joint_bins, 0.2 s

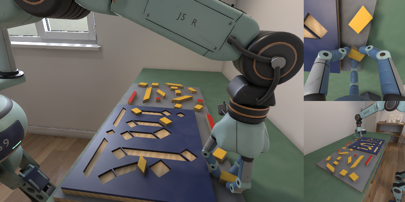R joints 1 64 41 0 67 19, 677 -10 33, 1 0 -100, 94 -35 1, 25, tips 0 -19 146, 19 10 147, -19 10 146. Torso joints 277. Base. Camera 559 -284 324, -16 89 -43, 98 19 2

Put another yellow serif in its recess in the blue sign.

128 125 129 128 130 130 16 128 127 128 127 129 129 128 128 128 128 128 128 128
